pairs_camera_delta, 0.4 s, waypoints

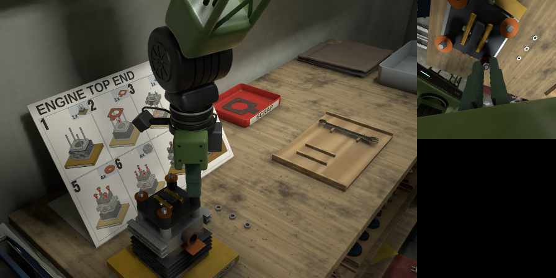R -24 90 684, 1 84 54, 2 -54 84, 12. Base. Camera 614, -1 -84 -54

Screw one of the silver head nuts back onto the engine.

position x=+0 y=+0 z=-1 rotation rx=+0.4 ry=+31.6 rz=+20.1 grip=-12 | base forward=+0 left=+0 turn_left=+0.0
